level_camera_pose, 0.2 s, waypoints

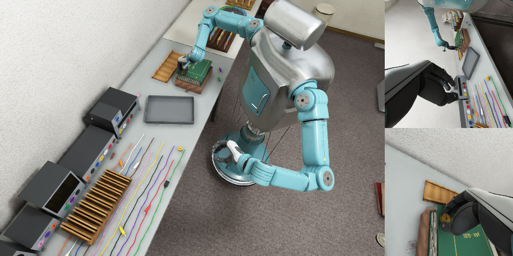R -6 982 1080, 0 100 0, -58 0 81, 18, tips 13 30 124, 24 61 125, 6 63 125. L 139 810 414, -67 73 12, 5 21 -98, 15, tips 15 -32 125, 24 -62 125, 6 -62 126. Base. Camera 1110, 4 83 55, 100 -5 0
R499746520500600500442500581018t500500500i500500500m500500500 L535702354433573512505521402015t500500500i500500500m500500500 B500500500

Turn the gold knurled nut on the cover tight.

R499746520500600500445500584003t505511497i499497499m500495498 Lt500500501
